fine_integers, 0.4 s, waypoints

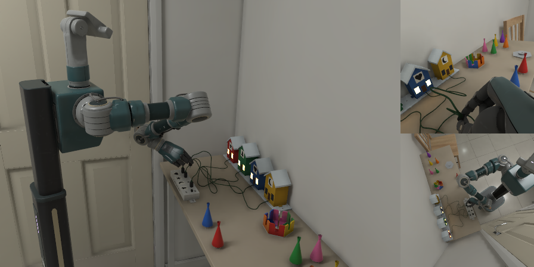R 464 -79 141, 71 -3 -70, 6 -99 10, 1, tips 16 36 124, 16 59 126, 6 45 63, -10 43 56, -22 42 51. Base. Camera -304 -1276 829, 53 77 -37, 83 -56 3
46365,-7878,14086,28322,1450,11866,93,1566,3606,12418,1590,5875,12612,634,4524,6264,-1003,4340,5563,-2194,4219,5089,0,0,0

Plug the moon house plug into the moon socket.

46243,-6645,9398,27674,-531,14242,0,1658,4493,12135,1700,4871,12298,626,4490,6304,-1015,4368,5546,-2134,4144,5131,4,0,6
